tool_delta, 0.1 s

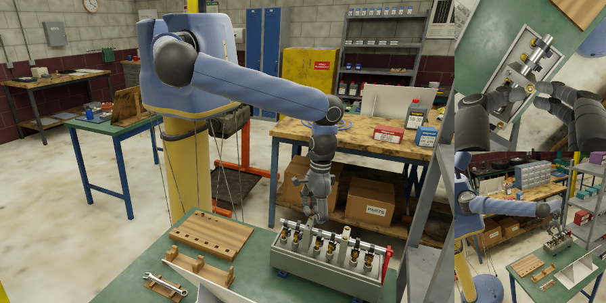R 270 587 780, -1 100 0, -8 0 100, 13, tips 0 -19 159, 15 17 160, -15 16 160. Camera 763, -1 41 91, 100 2 0

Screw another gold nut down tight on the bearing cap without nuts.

R500504500501499450499t500500500i500501500m500500499
